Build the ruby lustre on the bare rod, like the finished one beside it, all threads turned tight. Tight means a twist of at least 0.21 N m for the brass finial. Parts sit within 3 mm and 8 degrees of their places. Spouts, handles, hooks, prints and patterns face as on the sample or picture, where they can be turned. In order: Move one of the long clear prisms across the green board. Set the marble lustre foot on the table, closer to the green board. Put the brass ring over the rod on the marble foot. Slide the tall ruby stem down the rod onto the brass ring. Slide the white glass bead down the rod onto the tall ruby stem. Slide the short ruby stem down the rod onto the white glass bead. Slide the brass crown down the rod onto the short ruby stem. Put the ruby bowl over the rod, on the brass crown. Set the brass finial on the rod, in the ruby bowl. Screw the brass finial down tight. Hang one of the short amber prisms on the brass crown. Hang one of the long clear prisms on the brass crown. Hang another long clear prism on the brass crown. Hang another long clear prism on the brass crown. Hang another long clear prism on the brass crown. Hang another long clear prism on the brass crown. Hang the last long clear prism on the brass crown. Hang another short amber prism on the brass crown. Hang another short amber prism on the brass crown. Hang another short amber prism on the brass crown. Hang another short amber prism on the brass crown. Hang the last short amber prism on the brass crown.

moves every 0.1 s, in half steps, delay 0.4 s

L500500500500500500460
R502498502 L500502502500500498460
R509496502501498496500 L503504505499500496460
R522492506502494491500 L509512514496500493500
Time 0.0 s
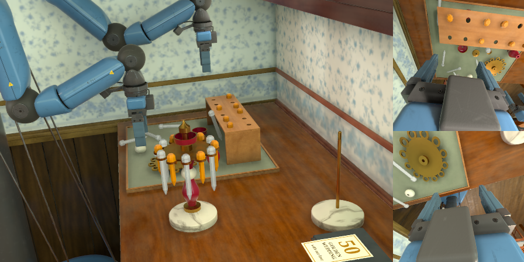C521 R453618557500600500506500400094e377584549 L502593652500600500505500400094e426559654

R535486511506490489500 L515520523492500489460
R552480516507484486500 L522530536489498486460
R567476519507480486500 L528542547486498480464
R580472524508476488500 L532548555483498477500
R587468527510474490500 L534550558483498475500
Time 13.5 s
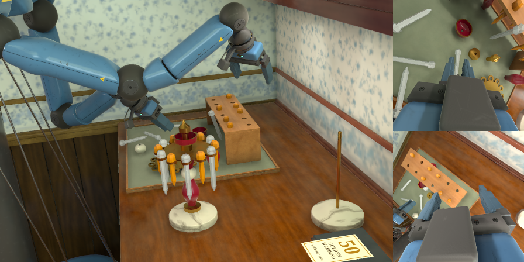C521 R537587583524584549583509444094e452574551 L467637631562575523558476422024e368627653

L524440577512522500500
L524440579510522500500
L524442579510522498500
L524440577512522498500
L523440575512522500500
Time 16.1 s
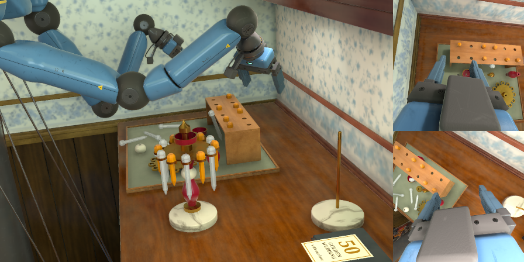C521 R542587554526584548580509441094e456574526 L494593661572569501502499400059e409618647

B515434480
B515434480
B515436481
B514439482
B513443483
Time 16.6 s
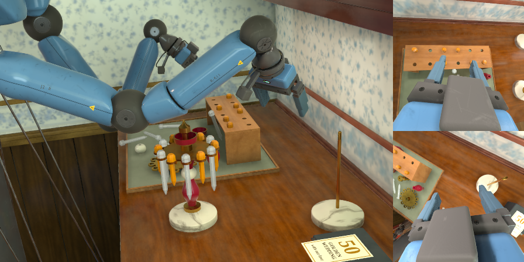C521 R548587506530584546576509435094e459574485 L507593616572569496495500400059e421618608

B513447484
B512453486
L499500504500502500500 B510460488
L499500504 B508467490
L499500506500500500500 B506475492
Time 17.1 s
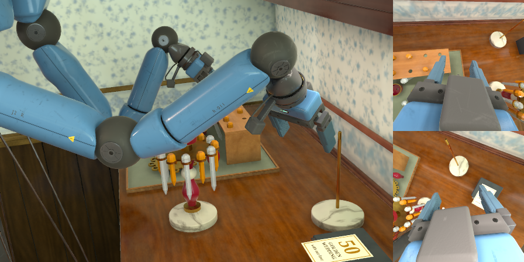C521 R549587457533584544571509430094e460574442 L517593569571569491488500401059e431618568

B504483495
B502491497
hold
L499500504
hold
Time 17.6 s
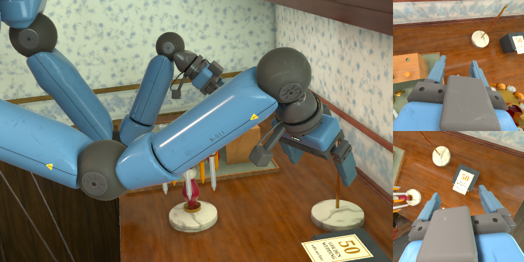C521 R549587427535584542568509427094e459574416 L522593541571569488483500402059e436618543

hold
hold
hold
hold
hold
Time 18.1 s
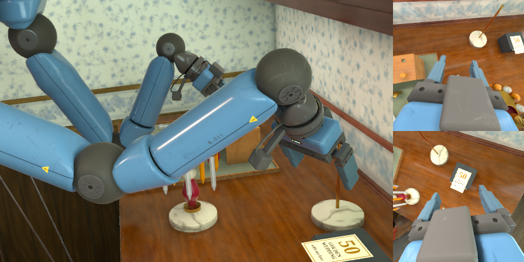C521 R549586425535584542567509426094e459574414 L522593539571569487482500402059e436618541

hold
L507498494500502500464
L516498487502504502500
L532498477503510504500
L549496470505514505500
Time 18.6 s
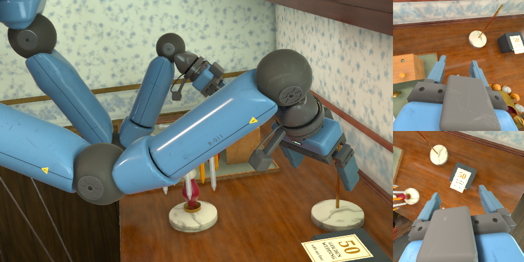C521 R549587424535584542567509426094e459574413 L522593538571569487482500402059e436618541

L567500466506520507500
L580506463506526509500
L590514471508530509500
L592520479508532509500
L587528488508534509500
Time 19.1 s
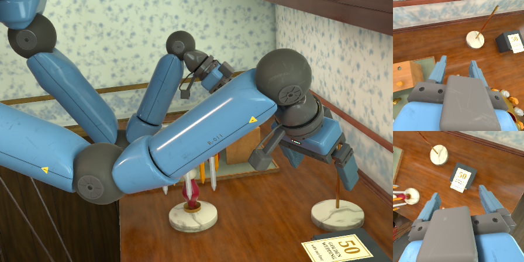C521 R549586424535584542567509426094e459574414 L529592534568572484475502403048e442615539

L585530495506534509500
L578528492504536507500
L571524486504536507500
L557516470503534505500
L545504452503532505500
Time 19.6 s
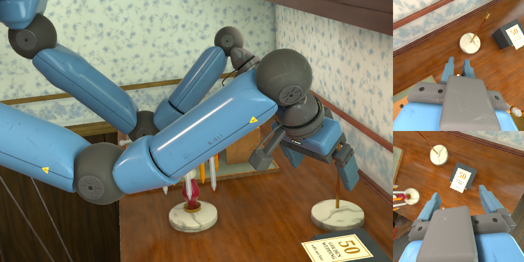C521 R549587424535584542567509426094e459574414 L553597526554579472448505415023e460602540

L530492435501530506500
L515482423501526504500
L503478426500518502500
L497478437500512500500
L496484458500508500500
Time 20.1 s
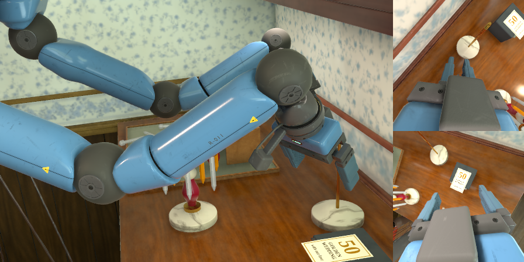C521 R549587424535584542567509426094e459574414 L571603519536584459423502436023e475582540

L497490476
L498494490498502500500
hold
hold
hold
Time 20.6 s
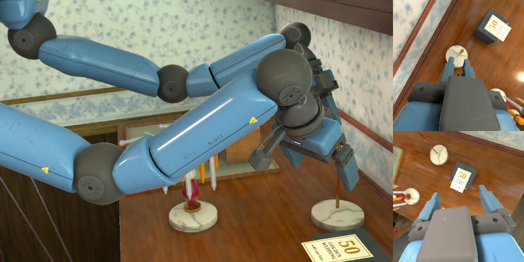C521 R549587424535584542567509426094e459574414 L573598501527585454413501450023e481572532

hold
L501506496
L504514491
L507524486
L511534483502500500500
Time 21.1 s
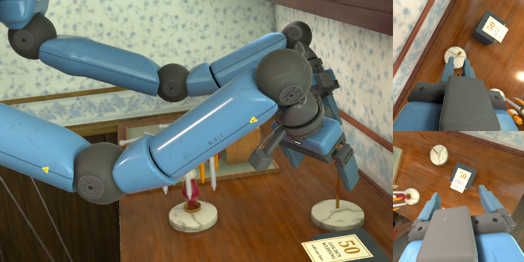C521 R549587424535584542567509426094e459574414 L573598500526584453413500451023e481572532

L511538482
L509534482
L507526484500500500500
L506518489
L503510493
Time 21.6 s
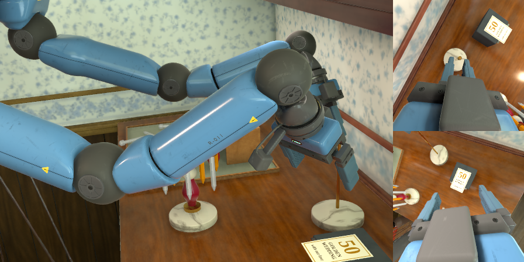C521 R549587424535584542567509426094e459574414 L575604497526585454413500451023e481571530

L502506498
hold
hold
L500498500500500500477
hold
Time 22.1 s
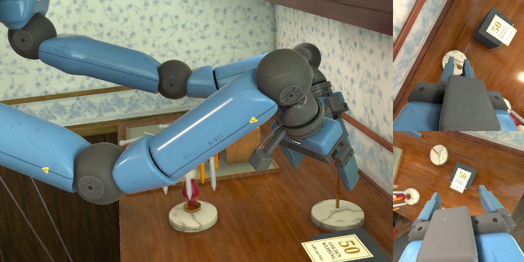C521 R549587424535584542567509426094e459574414 L576610493526585454413500451023e482569528

hold
hold
hold
hold
hold
hold
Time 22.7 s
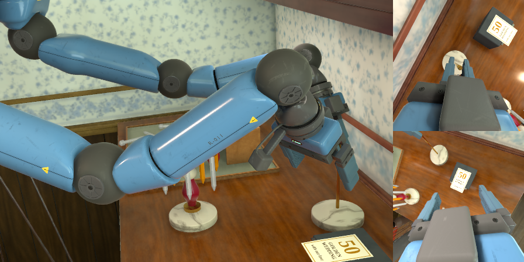C521 R549587424535584542567509426094e459574414 L577610493526585454413500451014e482568528

L498492500
L498486502
L498474511
L496464521
L492458540
L486458560
L481468577
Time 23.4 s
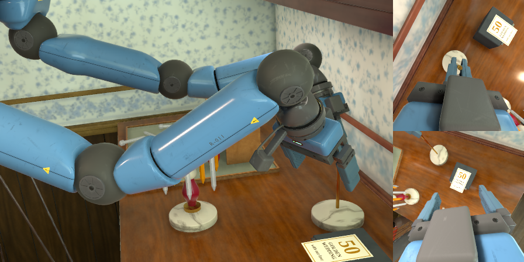C521 R549587424535584542567509426094e459574414 L576610494525585454413500451012e482568528

L481482589
L483490595
L481490598
L481488596
L480490594
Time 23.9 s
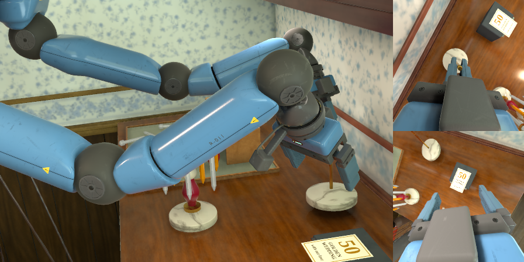C521 R549587424535584542567509426094e459574414 L574603509526585454413500451012e481571535

L481494586
L483500575
L487506558
L490510541
L492514522
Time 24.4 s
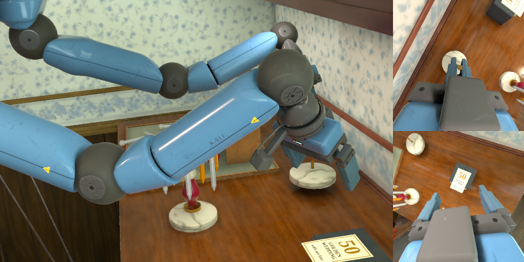C521 R549587424535584542567509426094e459574414 L570603536526585454413500451012e479574549

L495514507
L496510501
L496504501
L496498501
L498502498500500500510
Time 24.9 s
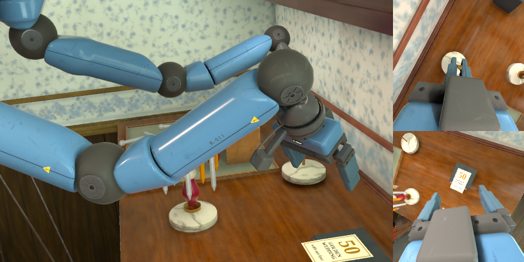C521 R549587424535584542567509426094e459574414 L568608548525585454413500451012e477576556

L498502498500500500506
hold
hold
L498502498
hold
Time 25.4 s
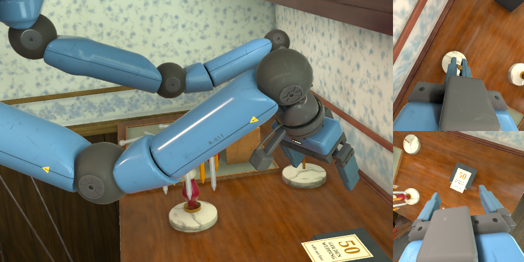C521 R549587424535584542567509426094e459574414 L568610548526585454413500451012e476576556

hold
hold
hold
R500498508 L496494503
R500496520502498498500 L495488505
R500496539503494495500 L494474509
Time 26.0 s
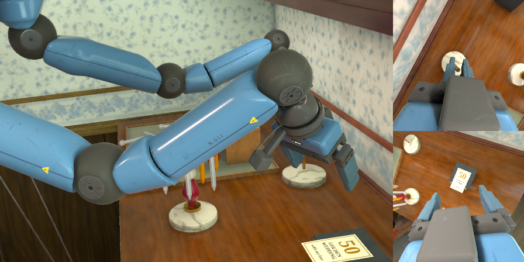C521 R549587424535584542567509426094e459574414 L568610548526585454413500451018e476576556

R499494557505492495500 L491462514
R499492578505490495500 L486452519
R502490591507488493500 L480450522500500498540
R504492599507486493500 L471456526499498496540
R502492602509486492500 L459468529498494492540
R502490602509486492500 L444484534500492488532
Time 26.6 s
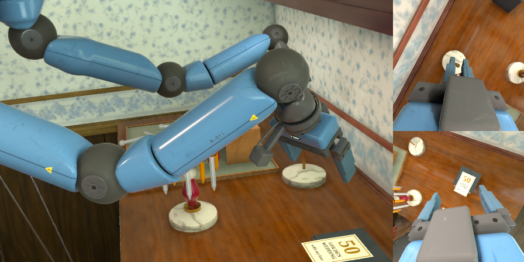C521 R549586432535582545570509429094e459576417 L567606549526585454413500451018e476576557

R502490602508486490500 L430496537499490484500
R502490602508486490500 L422508540499486484500
R500492602507486493500 L419518545499486484500
R502492600507486493500 L420524549497486486500
R502490600508486490500 L421528553496484489500
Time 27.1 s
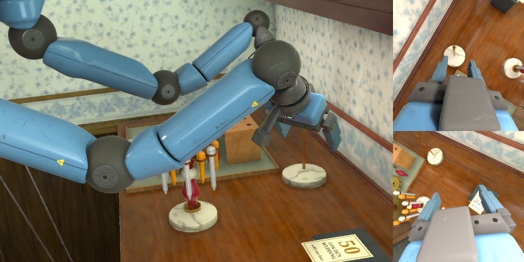C521 R550584459535576555579508439094e459577428 L557596557533583455415505447056e470584561

R502490600508486490500 L423532554496484493500
R502492600509486492500 L423534554495486497500
R501490598509488492500 L426536556496486499500
R503490593507488493500 L428538557496484499500
R502492579507490493500 L428538557494484499500
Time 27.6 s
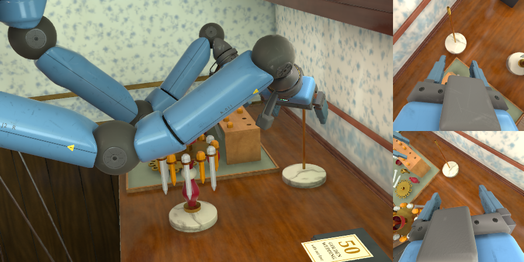C521 R551582488532569565587505451094e460574440 L535600570551576460425516436060e449605564

R501494563505492495500 L428538557494484501500
R500496541503494495500 L430540557493484504500
R500496522 L432540559493484504500
R500500510 L433542561493484504500
L435544560493484504500
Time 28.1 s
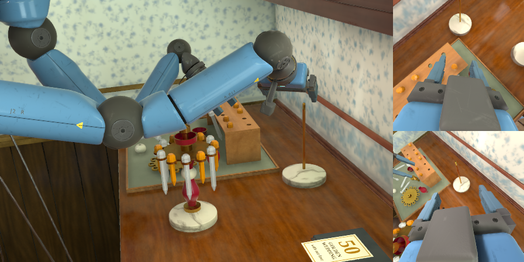C521 R552580514529562573593501462094e461566452 L514611586559573465436515424060e431615565

L439548563491484504500
L444550564490484502500
L448552566494484501500
L454552563494484501500
L464544554496486499500
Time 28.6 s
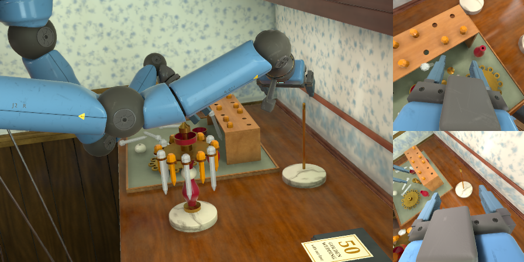C521 R552579520528561574594500465094e461563455 L495622603562572469448507415060e418620565

L472536544498490498500
L482524530500492500500
L489514517500496500500
L495506507500498500500
hold
